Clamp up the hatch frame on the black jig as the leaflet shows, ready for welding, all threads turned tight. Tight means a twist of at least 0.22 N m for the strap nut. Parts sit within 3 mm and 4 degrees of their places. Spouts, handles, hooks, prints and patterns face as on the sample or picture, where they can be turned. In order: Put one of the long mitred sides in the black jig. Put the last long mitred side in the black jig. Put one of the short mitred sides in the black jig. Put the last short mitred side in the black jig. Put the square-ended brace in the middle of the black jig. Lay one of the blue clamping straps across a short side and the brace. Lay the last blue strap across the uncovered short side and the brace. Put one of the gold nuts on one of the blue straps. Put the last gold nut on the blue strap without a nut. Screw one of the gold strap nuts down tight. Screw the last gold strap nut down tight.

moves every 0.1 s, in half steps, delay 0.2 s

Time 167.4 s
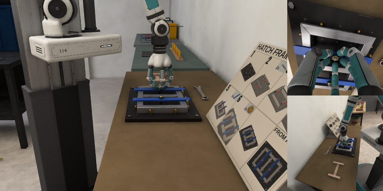C520 R522581509500600499579500438028t500477647i521493647m513518646r487518647l479493647e477427503

R499498499500398500500
R499498499500398500500
R499498501500396500500
R499498501500396500500
R497498500500398500500
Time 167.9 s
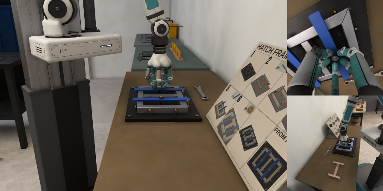C520 R522581509500600500595500531028t500477647i521493647m513518646r487518647l479493647e477427503

R499498499500398500500
R499498499500398500500
R497500500500396500500
R497500500500396500500
R497498500500398500500
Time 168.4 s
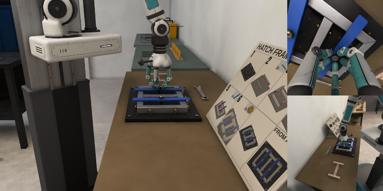C520 R522581509500600500528500596028t500477647i521493647m513518646r487518647l479493647e477427503

R497498500500398500500
R497498500500396500500
R499498499500404500500
R499498499501440499500
hold
